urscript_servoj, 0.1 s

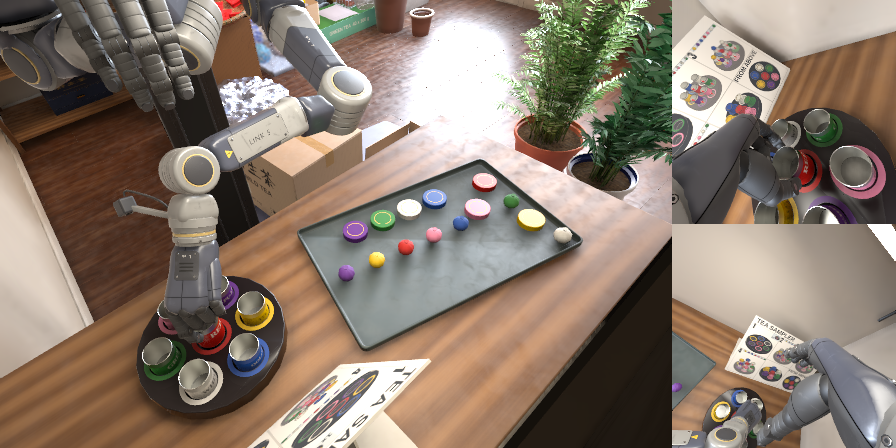R joints -41 102 29 68 -59 -116 -14, 532 -70 469, 0 0 -100, 100 0 0, 96, tips 15 -12 123, 21 106 124, 4 106 125, -13 107 122, -28 104 102. L joints -5 69 -78 70 40 -65 45, 532 -159 81, 3 -1 -100, -85 53 -3, 25, tips 16 -19 124, 14 -73 125, 7 -45 63, -10 -43 56, -22 -42 51. Torso joints 566. Base. Camera 934 -98 624, -62 29 -73, 49 87 -8
servoj([-0.7239, 1.7838, 0.5015, 1.1940, -1.0293, -2.0206, -0.2376]) # right
rq_move(0) # right
set_thumb([0.015, -0.012, 0.123]) # right
set_index([0.021, 0.106, 0.124]) # right
set_middle([0.004, 0.106, 0.125]) # right
set_ring([-0.013, 0.107, 0.122]) # right
set_little([-0.028, 0.104, 0.102]) # right
servoj([-0.0832, 1.2089, -1.3530, 1.2246, 0.6962, -1.1315, 0.7788]) # left
rq_move(187) # left
set_thumb([0.016, -0.019, 0.124]) # left
set_index([0.014, -0.073, 0.125]) # left
set_middle([0.007, -0.045, 0.063]) # left
set_ring([-0.010, -0.043, 0.056]) # left
set_little([-0.022, -0.042, 0.051]) # left
set_torso([0.566])
set_base([0.000, 0.000, 0.0000])

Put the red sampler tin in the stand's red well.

servoj([-0.0809, 1.1985, -1.3577, 1.2238, 0.6873, -1.1232, 0.7809]) # left
rq_move(227) # left
set_thumb([0.017, -0.037, 0.121]) # left
set_index([0.017, -0.055, 0.121]) # left
set_ring([-0.010, -0.042, 0.056]) # left
set_little([-0.021, -0.041, 0.051]) # left
